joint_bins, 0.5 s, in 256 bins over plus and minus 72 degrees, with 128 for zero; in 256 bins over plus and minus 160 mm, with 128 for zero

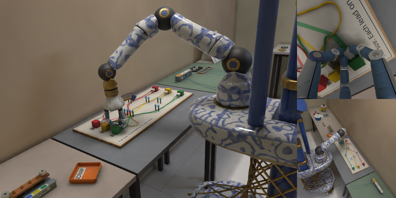R joints -3 56 40 91 -42 55 -52, 487 244 37, -7 -5 -100, -35 94 -2, 12, tips 0 -15 146, 17 5 146, -9 -1 143. Torso joints 450. Base. Camera -210 952 547, 55 -75 -37, -82 -57 -6

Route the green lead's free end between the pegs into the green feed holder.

131 126 128 131 128 126 127 0 128 125 130 130 128 129 127 128 129 128 128 128 128
